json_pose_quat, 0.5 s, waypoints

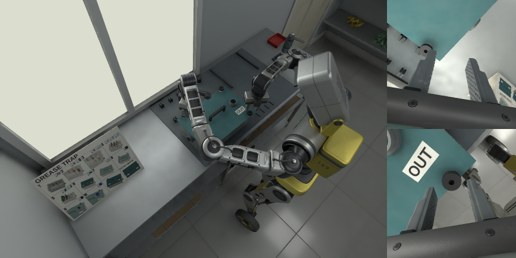R 344 -26 220, 0 0 -100, -68 -74 0, 42. L 536 255 303, 0 0 -100, -37 93 0, 42. Base. Camera 90 721 1219, 34 -38 -86, -74 -68 1
{"right": {"position": [0.344, -0.026, 0.220], "rotation": [0.000, -0.932, 0.362, 0.000], "gripper": 0.042}, "left": {"position": [0.536, 0.255, 0.303], "rotation": [0.000, -0.189, 0.982, -0.001], "gripper": 0.042}, "base": [0.000, 0.000, 0.000]}

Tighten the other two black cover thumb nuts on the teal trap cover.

{"left": {"position": [0.537, 0.256, 0.303], "rotation": [0.000, -0.188, 0.982, -0.001]}, "base": [0.000, 0.000, 0.123]}
